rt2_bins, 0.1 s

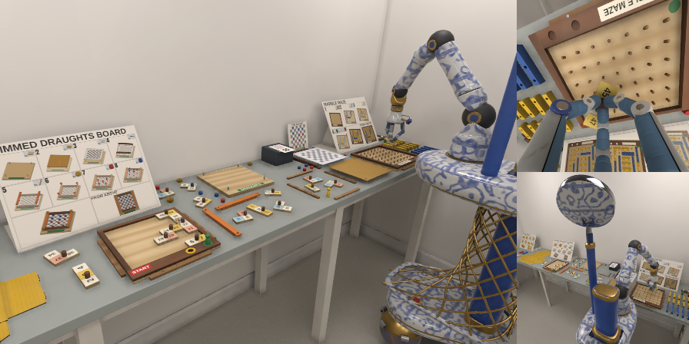R 464 -159 105, 0 -6 -100, 74 67 -4, 5, tips 0 -12 145, 9 5 145, -9 5 144. Base. Camera -332 1492 542, 70 -62 -36, -65 -76 3

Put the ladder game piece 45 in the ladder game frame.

0 128 150 128 129 127 113 239 128 128 128 128 128 128 128 128 128 128 128 128
